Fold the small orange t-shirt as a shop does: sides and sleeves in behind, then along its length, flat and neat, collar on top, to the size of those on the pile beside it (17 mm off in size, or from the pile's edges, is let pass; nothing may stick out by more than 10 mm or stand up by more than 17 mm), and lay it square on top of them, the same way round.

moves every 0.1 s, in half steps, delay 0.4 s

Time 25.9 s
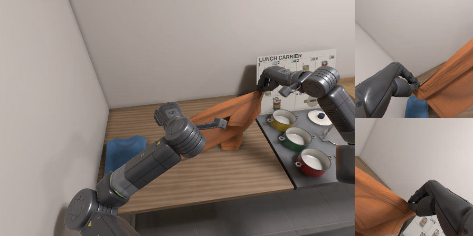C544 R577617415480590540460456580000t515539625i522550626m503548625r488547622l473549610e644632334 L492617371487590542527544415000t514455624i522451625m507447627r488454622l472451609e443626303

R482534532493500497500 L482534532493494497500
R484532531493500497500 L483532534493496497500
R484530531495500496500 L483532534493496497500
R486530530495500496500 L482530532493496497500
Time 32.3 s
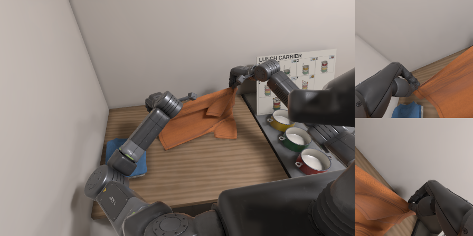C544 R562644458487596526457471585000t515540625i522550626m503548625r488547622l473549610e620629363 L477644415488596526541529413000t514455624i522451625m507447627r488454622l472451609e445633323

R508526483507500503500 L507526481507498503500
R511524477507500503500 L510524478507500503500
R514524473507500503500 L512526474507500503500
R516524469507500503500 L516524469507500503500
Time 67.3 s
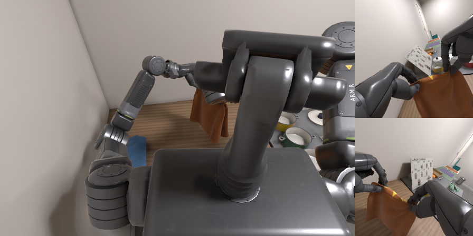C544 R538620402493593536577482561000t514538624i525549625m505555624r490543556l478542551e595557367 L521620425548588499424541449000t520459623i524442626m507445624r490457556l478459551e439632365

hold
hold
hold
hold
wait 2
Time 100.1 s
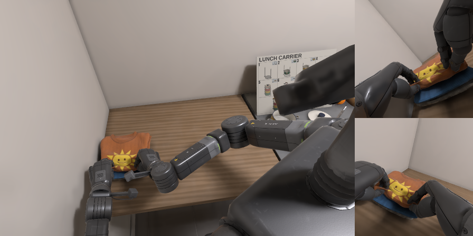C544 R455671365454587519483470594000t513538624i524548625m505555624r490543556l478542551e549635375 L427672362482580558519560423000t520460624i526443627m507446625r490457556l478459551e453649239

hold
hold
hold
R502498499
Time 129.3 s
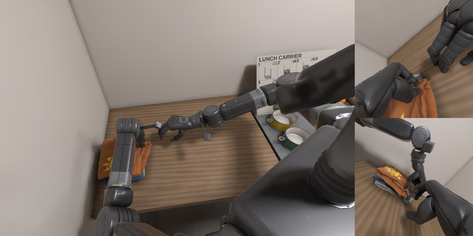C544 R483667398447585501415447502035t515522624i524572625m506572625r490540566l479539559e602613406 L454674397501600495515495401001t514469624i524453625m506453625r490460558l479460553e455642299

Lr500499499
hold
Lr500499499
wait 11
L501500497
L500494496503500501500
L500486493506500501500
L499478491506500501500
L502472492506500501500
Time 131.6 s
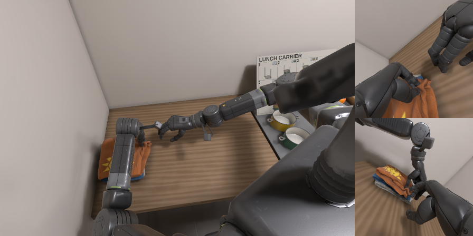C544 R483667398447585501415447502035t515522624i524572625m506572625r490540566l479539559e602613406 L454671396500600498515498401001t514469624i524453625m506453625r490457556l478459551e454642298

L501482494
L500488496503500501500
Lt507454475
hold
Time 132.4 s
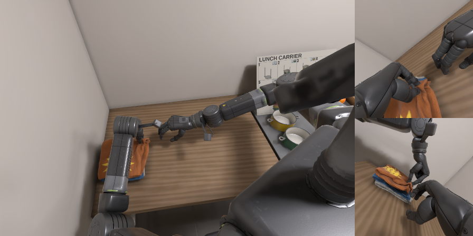C544 R483667398447585501415447502035t515522624i524572625m506572625r490540566l479539559e602613406 L454664395499600504516504401001t514468624i524453625m506452626r490457556l478459551e452642295

R498496501486510504500t500502500i500499500m500499500r499500500l500501500 L501490497
R498496501484512505500t501514497i499493498m500493498r500500499l500501499 L501490497
R498496501480514505500t499494501i501502500m500501501r500500501l500500501 L501488497
R498496501478514506500r500500501 L501490497502500499500
R497496502475516509500t499491502i501504501 L501488497503500501500
R497494502473518510500 L500486496
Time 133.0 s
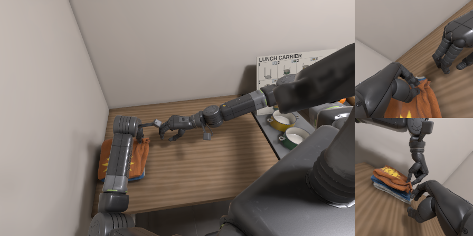C544 R483667398446584498416446507022t516531623i523567625m506568624r490541565l478539559e602615406 L454664395499600504516504401001t514468624i524453625m506452626r490457556l478459551e452641295

R497496502470520509500 L501484494
R497494502469520510500 L502484496502500499500
R495494503466522509500 L502484496503500501500
R495494503466522509500 L501484497503500501500
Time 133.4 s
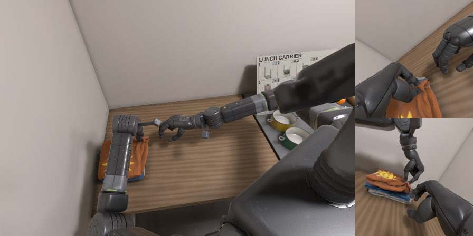C544 R482666398442581491419445523028t515526624i524569625m506569625r490540566l478539560e604620404 L454662395500600504516504401001t514468624i524453625m506452626r490457556l478459551e452641295

R494496501466524509500 L501482497
R496496500466524509500 L501482497502500499500
R497496502464524510500 L502482496503500501500
R497494502465524512500 L501482494
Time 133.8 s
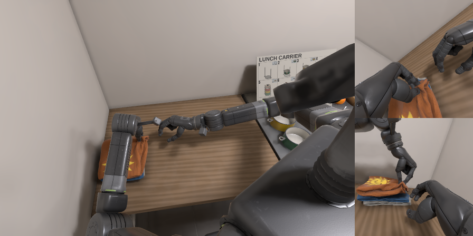C544 R481666399436575483427448544030t515524624i524569625m506569625r490540566l478539560e606628401 L454660394499600505516505401001t514468624i524453625m506452626r490457556l478459551e452641295

R496496500465524512500e498540473 L501482494503500501500
R496496500467522511500 L500484496
R495496503466522509500 L501484497
R496496500468520508500 L501484497503500501500
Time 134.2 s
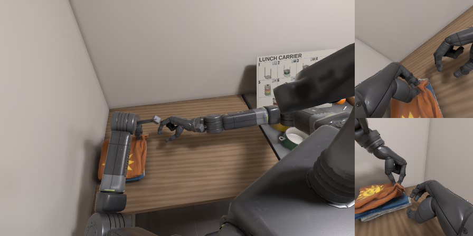C544 R480665399429566477439457566030t515524624i524569625m506569625r490540566l478539560e607636396 L454657394499600507516507401001t514468624i524453625m506452626r490457556l478459551e451640295

R496494500469520510500 L501484497
R497494499473520510500 L502486496
R497496499474518507500 L502488496
R497496499475516506500 L501488497
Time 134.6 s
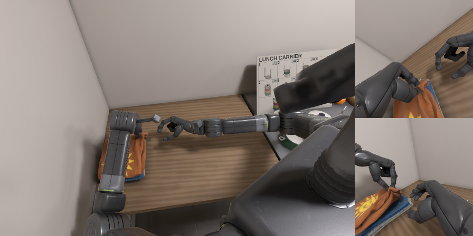C544 R478664400421555474452470583030t515524624i524569625m506569625r490540566l478539560e606643391 L454654394499600508516508402001t514468624i524453625m506452626r490457556l478459551e450639295

R496496500478514506500 L501490497
R497498499481514507500 L501490497503500501500
R497498499484512505500 L501490497
R499496498486508504500 L501492497
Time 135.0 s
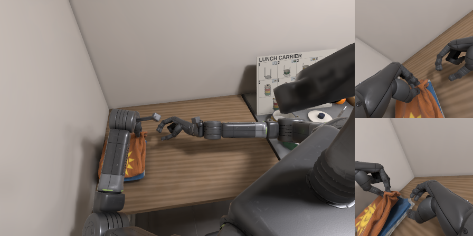C544 R477663400415546475465485593030t515524624i524569625m506569625r490540566l478539560e605649386 L454651393499600509516509402001t515468624i524453625m506452626r490457556l478459551e450639295

R499496498492504503500
hold
R502498499
hold
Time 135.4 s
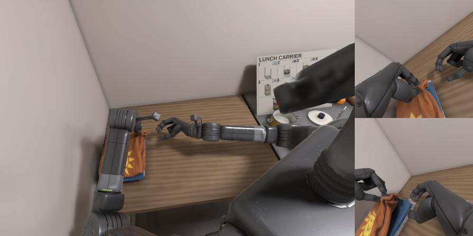C544 R476663401411539477474497596030t515524624i524569625m506569625r490540566l478539560e604653383 L454650393498599510516510402001t515468624i524453625m506452626r490457556l478459551e450638295

hold
R496494505500496500500t500505500i500496500m500496500
R491492512500492500500
R487488520500488500500t500501500i500499500m500499500
R486488523502486499500t501510498i499497500m500496499r500500499l501500499
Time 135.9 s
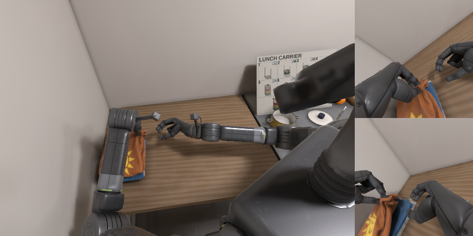C544 R476663400410538477476500597030t515524624i524569625m506569625r490540566l478539560e603654382 L454650393498599510516510402001t515468624i524453625m506452626r490457556l478459551e450638295

R482486525502484499500t500501500i500499500m500499500r501500500l501500500
R479486523500484500500t501507498i500497499m500497499r500500499l501500499
R475486520500482500500t500496500i501500500m500501500r500500501l500500501
R473486517500480500500t500497501
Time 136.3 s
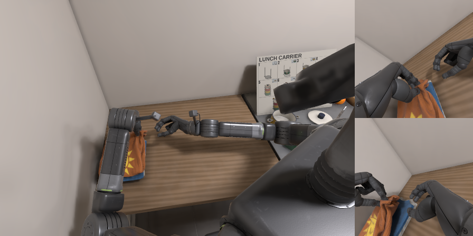C544 R474661403412538472470500595024t515528624i524566625m506566625r490540566l478539560e602650385 L454650393498599510516510402001t515468624i524453625m506452626r490457556l478459551e450638295

R472488515500480500500i500501501m500501501 L501496497
R470490512500480500500
R466492507500482500500
R466494502500484500500
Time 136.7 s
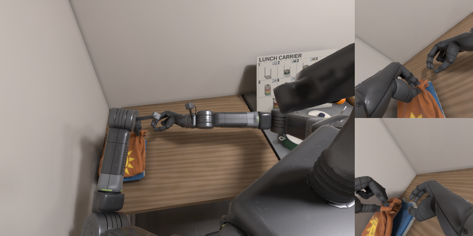C544 R470659407415538463460500592017t515532623i524564625m506564625r490540566l479539559e599641393 L454650393498599510516510402001t515468624i524453625m506452626r490457556l478459551e450638295

R467496497502486499500
R468498494502486499500
R469500488502488499500
R472504482500490500500
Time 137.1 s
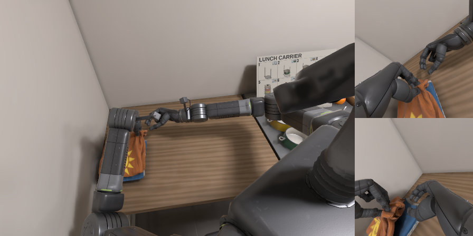C544 R465658409420537453450500586021t515529625i524565626m506565625r490540567l479539560e592628400 L454650393498599510516510402001t515468624i524453625m506452626r490457556l478459551e450638295

R475506478500492500500
R478506476500494500500
R479504478500494500500
R486504481
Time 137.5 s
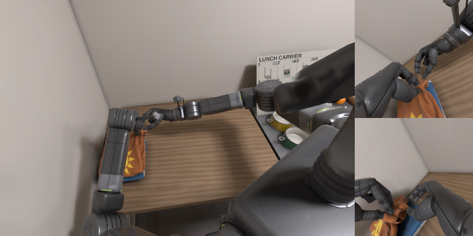C544 R458658407425538446441500581021t515529625i524565626m506565625r490540567l479539560e582618403 L454650393498599510516510402001t515468624i524453625m506452626r490457556l478459551e450638295

R492502486
R499500494
hold
hold
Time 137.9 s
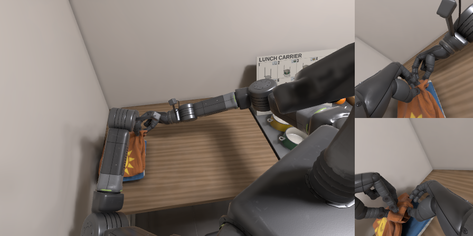C544 R453659403428538442438500578021t515529625i524565626m506565625r490540567l479539560e576616402 L454650393498599510516510402001t515468624i524452625m506452626r490457556l478459551e450638295

hold
R505494504t500496500i500503500m500504500 L502498499
R510492508502498499500t500495500i500504500m500505500
R514488510501498497500
R515488512502496496500 L501500502
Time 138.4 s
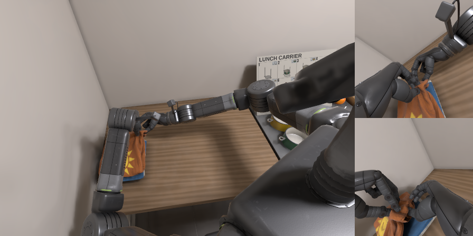C544 R452660402428538442437500578021t515529625i524565626m506565625r490540567l479539560e575616401 L454650393498599510516510402001t515468624i524453625m506452626r490457556l478459551e450638295

R516486514
R518486517502496496500 L501502502
R522486517504496495500 L500502500498502501500
R522482517506494494500 L501504502
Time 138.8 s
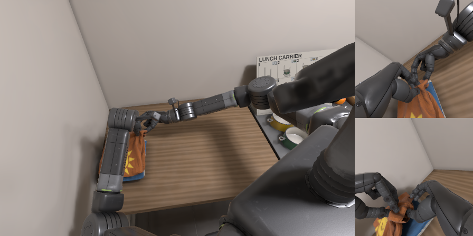C544 R454659404429539441437500577030t515524625i524569626m506569625r490540567l479539560e575614402 L454650393498599510516510402001t515468624i524453625m506452626r490457556l478459551e450638295

R523486514507494493500 L501506502497500499500
R523486511507494493500 L501506502
R526492508507492493500 L498508501
R526494505510492494500 L499512503
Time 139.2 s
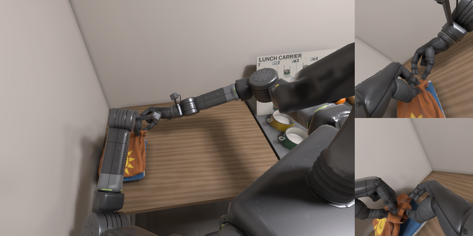C544 R457657407431542441435500576030t515524625i524569626m506570625r490540567l479539560e576607404 L454651394498600509515510402001t515468624i524453625m506452626r490457556l478459551e450638295

R527496502512490493500 L499516503498500501500
R529496501514490492500 L499520503497500499500
R529494501518488491500 L498524504
R528496499520488490500 L498530504497500499500
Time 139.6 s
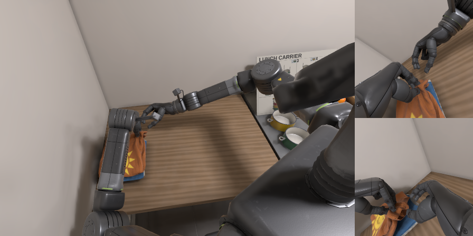C544 R462655409436548440431500573030t515524625i524569626m506570625r490540567l479539560e577599405 L453652394499600508515509402001t515468624i524453625m506452626r490457556l478459551e450638295

R527496498523486491500 L498530504
R526494496525486491500 L499530503497500499500
R526494496528484492500 L499528503497500499500
R526496493528484492500 L498528501496500500500
